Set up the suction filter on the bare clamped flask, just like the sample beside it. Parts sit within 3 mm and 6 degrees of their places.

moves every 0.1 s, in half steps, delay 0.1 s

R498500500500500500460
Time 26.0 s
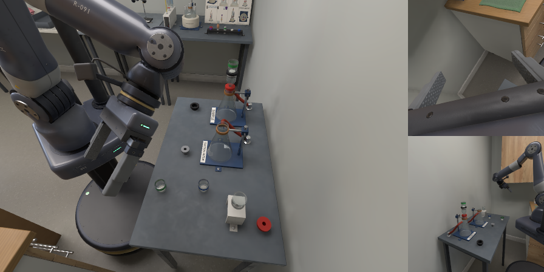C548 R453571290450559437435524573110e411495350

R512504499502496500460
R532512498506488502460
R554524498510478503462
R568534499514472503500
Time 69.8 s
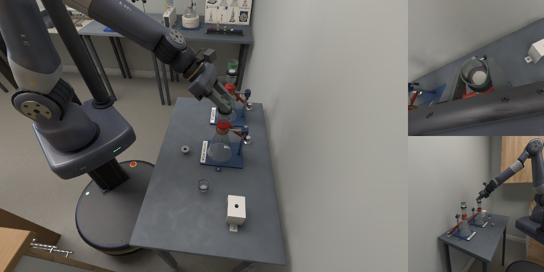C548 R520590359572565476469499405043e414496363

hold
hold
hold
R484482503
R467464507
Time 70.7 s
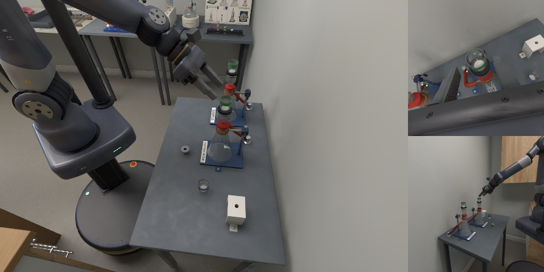C548 R509578363572565476469499405055e400492362

R449444514
R463460509
R482478505
hold
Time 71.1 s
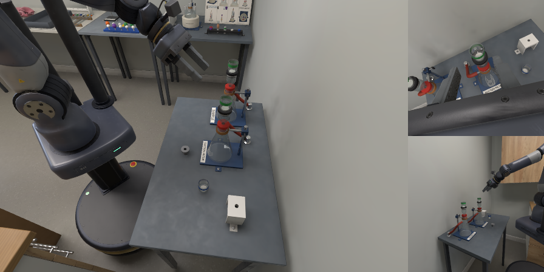C548 R499567366572565476469499405055e385491359

hold
hold
hold
hold
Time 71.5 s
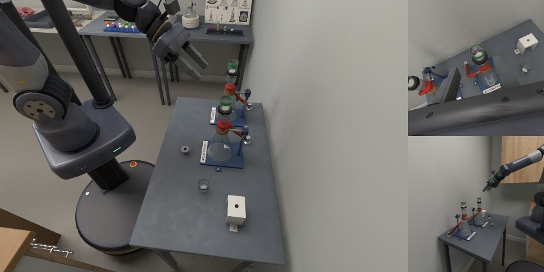C548 R499567366572565476469499405055e384491358

hold
hold
hold
hold
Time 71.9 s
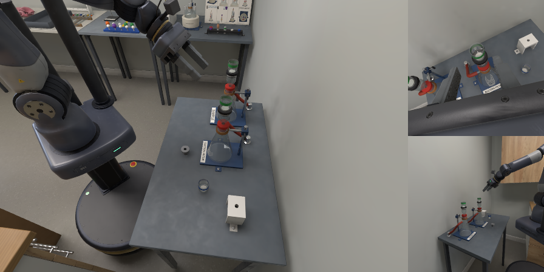C548 R499567366572565476469499405055e384491358

hold
hold
hold
hold
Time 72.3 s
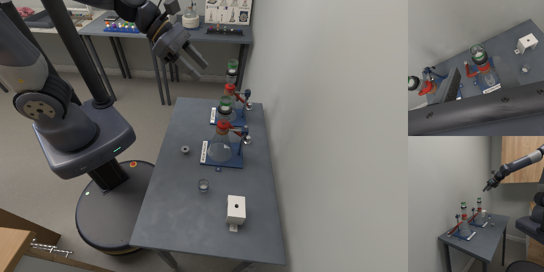C548 R499567366572565476469499405055e384491358

done
